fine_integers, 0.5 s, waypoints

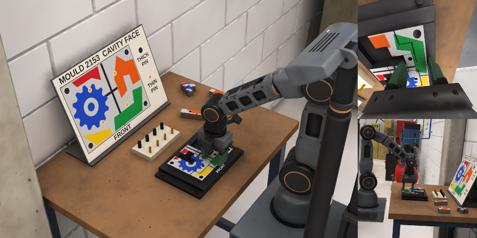R 329 53 50, 0 0 -100, -100 -1 0, 49. Base. Camera -335 1098 1165, 48 -63 -62, -80 -60 -2
32919,5314,5011,-22336,22067,74,4913,0,0,0

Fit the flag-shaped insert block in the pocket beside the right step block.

38717,-4454,5947,-16099,26921,-3,5813,15,0,3
